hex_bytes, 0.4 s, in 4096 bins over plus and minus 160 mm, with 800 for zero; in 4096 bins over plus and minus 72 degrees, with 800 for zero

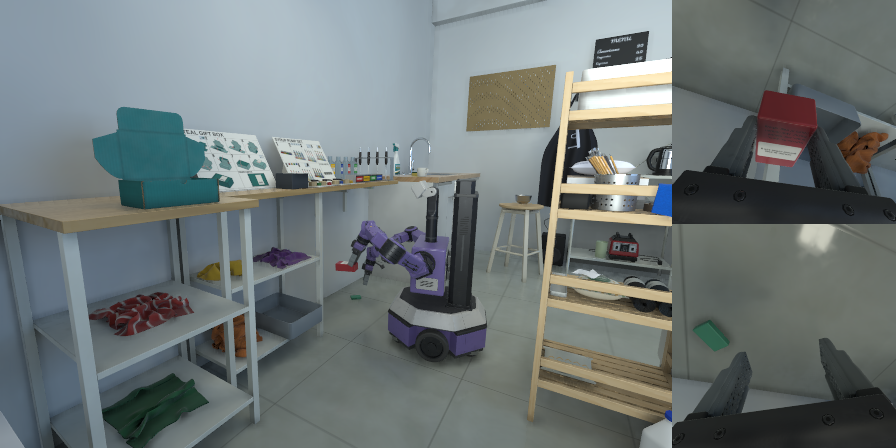R 197 774 2151, -24 97 1, -9 -2 -100, 75. L 89 511 1716, -38 91 15, -37 0 -93, 57. Base. Camera 975, 0 17 98, 100 0 0

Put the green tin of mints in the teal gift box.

772318AD87D37D572833D8008008008008008007F9800800800
